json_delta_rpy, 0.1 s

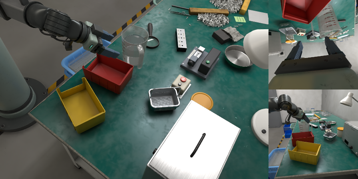R 345 -762 203, 70 -33 -64, 47 88 6, 77. Camera -47 -1211 777, 44 36 -82, 70 -71 6

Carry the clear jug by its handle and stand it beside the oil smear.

{"arm": {"grip": 0.86}}
